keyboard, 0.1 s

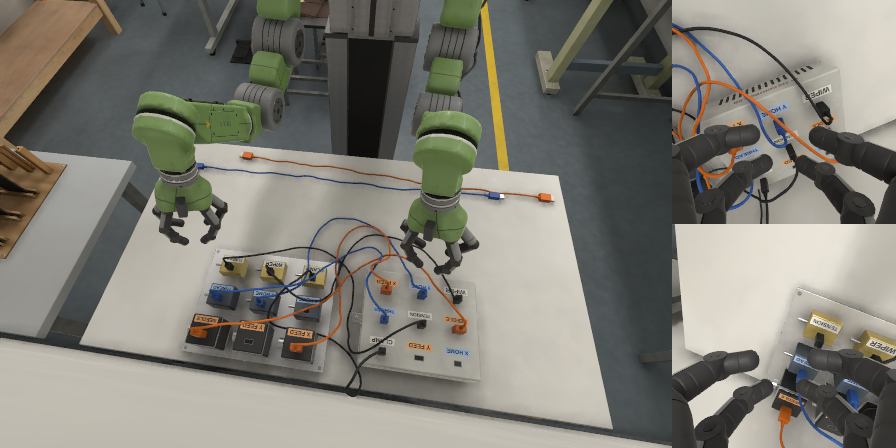R -307 583 290, -19 95 -23, 95 23 18, 36, tips 18 -26 131, 18 26 131, -18 19 146, -18 -18 147. L 169 580 227, 11 95 -28, 86 -23 -45, 36, tips 18 26 130, 18 -26 131, -18 -18 147, -18 18 146. Base. Camera 1580, -2 89 46, 100 3 0

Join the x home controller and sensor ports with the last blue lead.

R> a8 f1 w13 i3 q2 j2 L> d14 f2 w8 i2 e2 l3 x1
